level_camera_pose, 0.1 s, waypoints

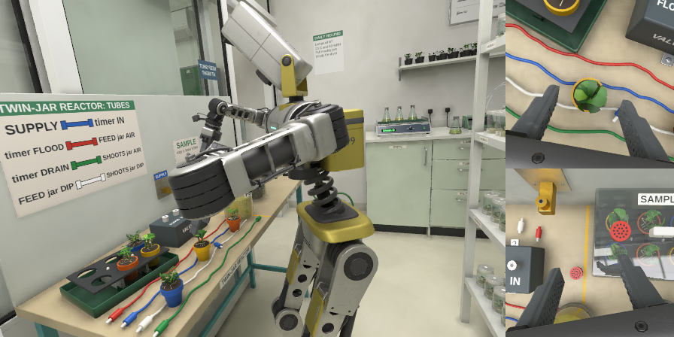R -224 162 1130, -42 91 5, 13 0 99, 59. L -179 297 716, -39 91 11, 28 0 96, 65. Base. Camera 408, -2 21 98, 99 10 0
R444540533458591505513500599059 L455574429461591511528500596065 B500500500

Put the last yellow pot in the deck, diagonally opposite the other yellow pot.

R444540532458591505513501599059 L454577430461591512528500596065
